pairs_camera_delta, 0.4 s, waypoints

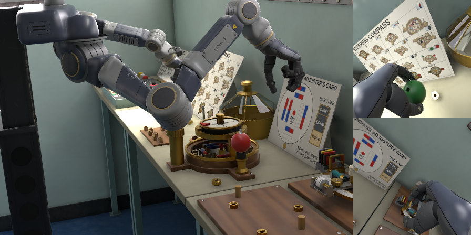R 279 -80 1381, 6 96 26, 96 -13 26, 34, tips 15 22 124, 24 71 125, 6 72 125, -10 40 66, -21 39 59. L 31 -114 2093, 6 96 27, -77 22 -60, 50, tips 15 -12 125, 24 -76 126, 7 -76 126, -11 -43 56, -22 -42 51. Base. Camera 588, -6 -96 -26

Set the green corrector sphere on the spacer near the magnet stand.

R: position x=+0 y=+0 z=-1 rotation rx=+0.1 ry=+0.0 rz=+0.0 grip=-1 thumb thumb_x=+0 thumb_y=+0 thumb_z=+0 index index_x=+0 index_y=+0 index_z=+0 middle middle_x=+0 middle_y=+0 middle_z=+0 ring ring_x=+0 ring_y=+0 ring_z=+0 little little_x=+0 little_y=+0 little_z=+0 | L: position x=+26 y=+7 z=-143 rotation rx=+0.6 ry=+9.9 rz=+3.0 grip=-14 thumb thumb_x=+2 thumb_y=-30 thumb_z=-6 index index_x=-2 index_y=+16 index_z=-3 middle middle_x=+0 middle_y=+15 middle_z=-4 ring ring_x=+0 ring_y=+1 ring_z=+0 little little_x=+0 little_y=+0 little_z=+0 | base forward=+0 left=+0 turn_left=+0.0
